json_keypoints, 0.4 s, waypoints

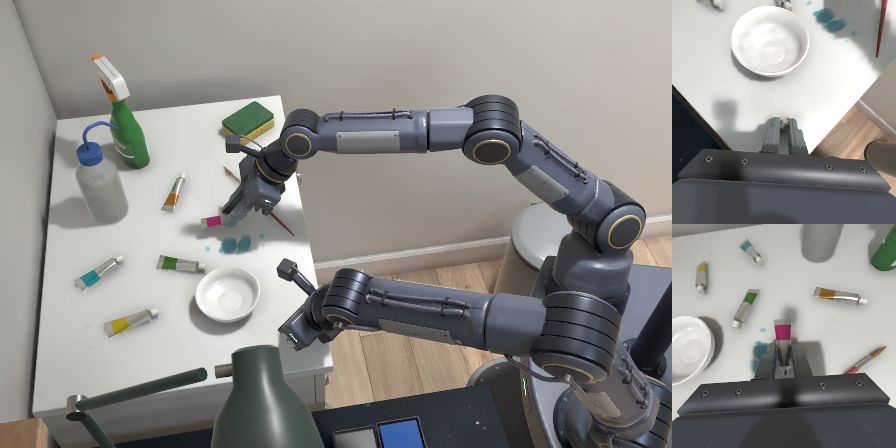R 753 -103 862, 59 21 -78, 31 -95 -3, 21. L 604 103 841, 45 -28 -85, -54 -84 0, 11. Camera 459 756 1915, 7 -63 -77, -99 -12 1
{"right": {"points": [682.9, -129.1, 955.4, 746.9, -84.2, 862.1, 759.4, -122.8, 860.9]}, "left": {"points": [550.2, 136.1, 942.7, 595.2, 89.4, 840.5, 612.0, 115.9, 840.6]}}

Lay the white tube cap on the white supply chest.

{"right": {"points": [684.3, -129.1, 954.5, 748.1, -86.6, 860.3, 759.4, -121.6, 859.4]}, "left": {"points": [550.3, 136.5, 940.1, 596.7, 91.6, 838.1, 610.8, 114.0, 838.1]}}
